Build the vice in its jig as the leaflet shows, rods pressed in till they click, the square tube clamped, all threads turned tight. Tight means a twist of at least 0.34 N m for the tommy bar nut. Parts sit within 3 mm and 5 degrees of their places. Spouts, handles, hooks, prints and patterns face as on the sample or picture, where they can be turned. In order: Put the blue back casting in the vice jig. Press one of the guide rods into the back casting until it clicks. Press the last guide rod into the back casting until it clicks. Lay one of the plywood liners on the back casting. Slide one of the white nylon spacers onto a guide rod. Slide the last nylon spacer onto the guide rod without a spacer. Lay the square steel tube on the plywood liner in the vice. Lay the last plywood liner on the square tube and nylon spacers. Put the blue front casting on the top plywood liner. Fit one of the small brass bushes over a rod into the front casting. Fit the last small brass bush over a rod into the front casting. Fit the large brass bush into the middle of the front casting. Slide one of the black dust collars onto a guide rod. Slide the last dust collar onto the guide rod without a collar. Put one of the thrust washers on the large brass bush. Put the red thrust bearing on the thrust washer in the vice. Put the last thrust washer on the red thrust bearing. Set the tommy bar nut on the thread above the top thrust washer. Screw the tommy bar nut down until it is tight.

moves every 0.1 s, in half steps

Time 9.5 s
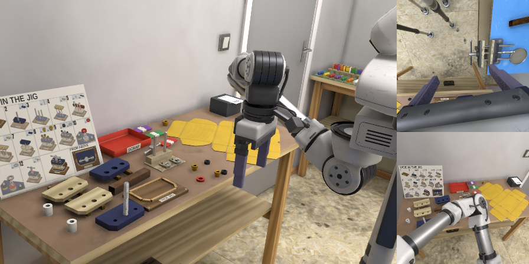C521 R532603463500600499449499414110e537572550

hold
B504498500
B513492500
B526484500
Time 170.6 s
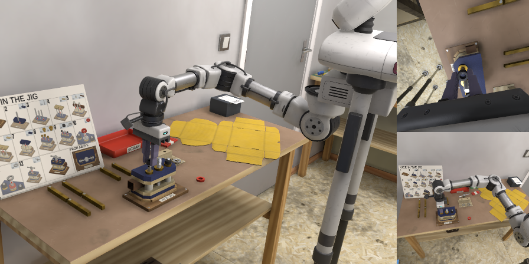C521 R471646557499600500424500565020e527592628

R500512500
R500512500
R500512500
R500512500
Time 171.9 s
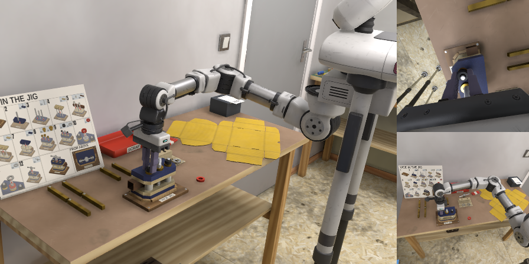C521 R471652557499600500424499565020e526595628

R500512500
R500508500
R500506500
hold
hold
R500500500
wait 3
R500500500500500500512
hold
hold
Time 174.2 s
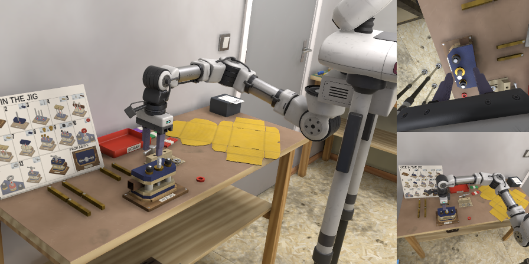C521 R472640563499600500424499565045e531589633

R520502608
R521518610
R521526610
R521528610
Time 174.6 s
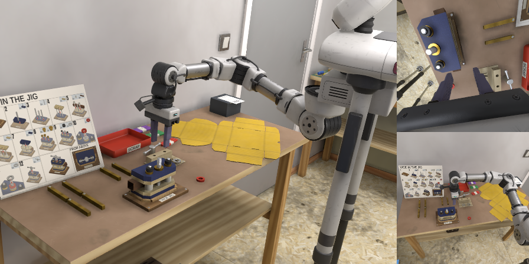C521 R477643589499600500424499565045e542591648

R521530610
R519536606
R518552596
R515570582
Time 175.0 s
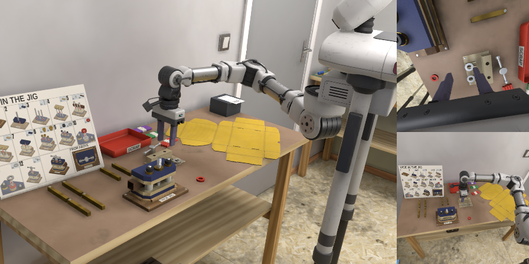C521 R481650608499600500424499565045e555596660

R510580556
R507578531
R503562514
R502542506
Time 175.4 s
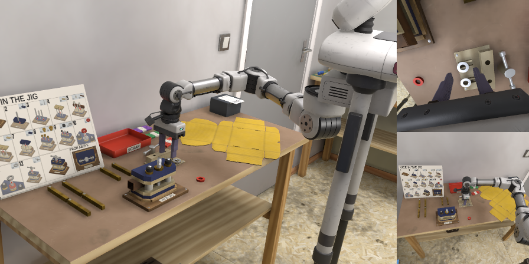C521 R482665616499600500424499565045e559603664

R501520502
R500506500
hold
hold
R500516500
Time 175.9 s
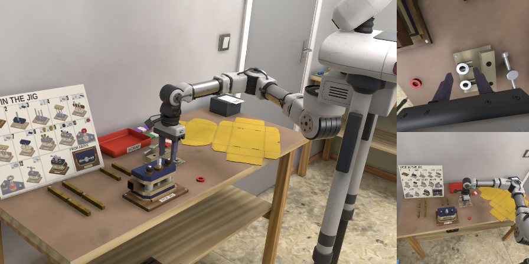C521 R482668616499600500424499565045e559604664

R500532500
R500538500
R499532498
R500520500
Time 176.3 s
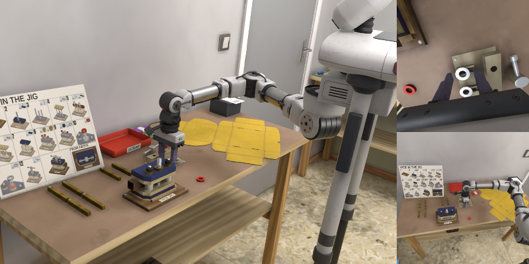C521 R482675616499600500424499565045e559608664

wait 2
R500502500500500500460
R500500500500500500460
R500500500500500500460
hold
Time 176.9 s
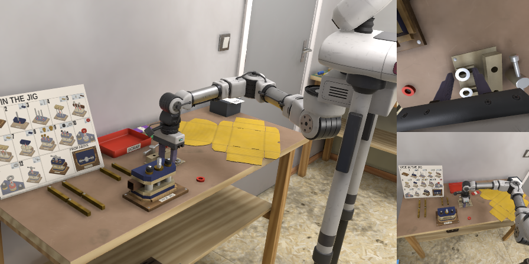C521 R482675617499600500424499565034e559608664

R500500500500500500465
hold
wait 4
R500486500e500500500
R499466498
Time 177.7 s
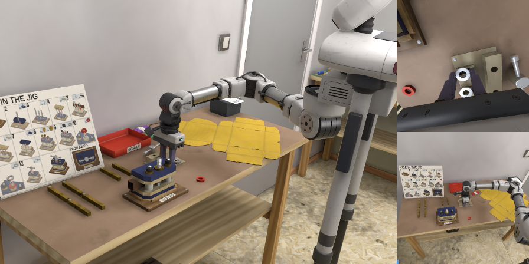C521 R482674616499600500424499565029e559608664

R499442492
R498424484500498500500
R498412465501496497500
R495412444499494498500
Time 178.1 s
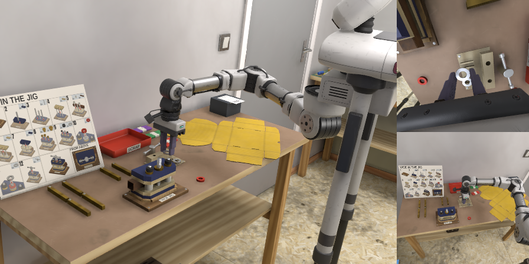C521 R482660613499600500423499564029e557601663

R493424424500492500500
R493440411500492500500
R493456400500490500500
R491468395500490500500
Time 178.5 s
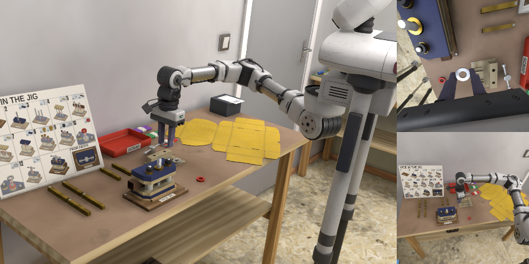C521 R480646595499600500420499560029e548593655

R491474393500490500500
R490474395498490501500
R490480403498490501500
R493490417498490501500
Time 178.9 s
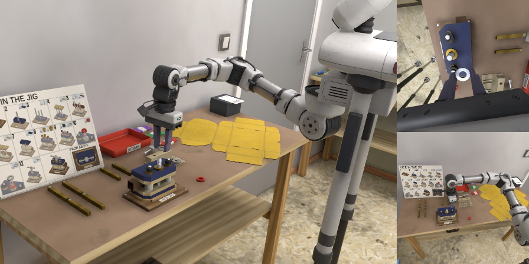C521 R478641573499600500415499553029e537590642

R497504444
R498512467500498500500
hold
R499504496
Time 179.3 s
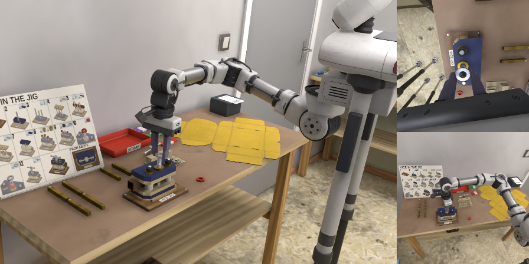C521 R478642565499600500414499551029e533590637

hold
hold
R500502500
R500506500
R500510500498498501500
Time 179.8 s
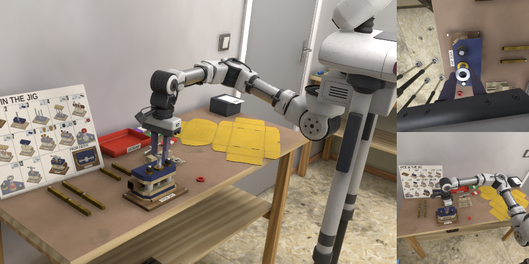C521 R478643565499600500414499551029e533591637

R500510500
R500510500
R500512500
R500512500
